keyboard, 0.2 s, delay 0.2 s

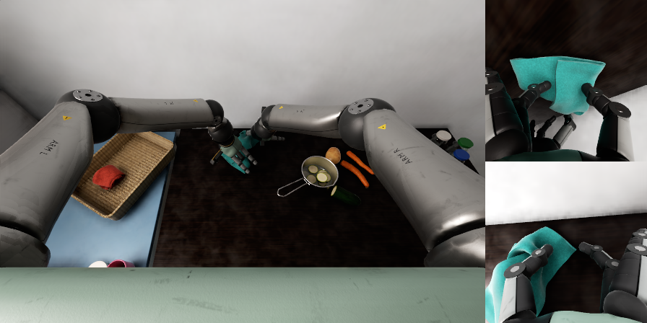R 78 736 614, 0 83 56, 100 0 0, 42, tips 0 -31 145, 23 100 131, 0 29 146, -23 103 129. L -35 723 501, 14 95 28, -74 -8 67, 48, tips 0 34 145, 23 -101 130, 0 -32 147, -23 -101 131. Base. Head 0 57. Camera 1530, 0 84 54, 100 0 0

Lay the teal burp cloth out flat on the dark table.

R> f3 L> f4 s1
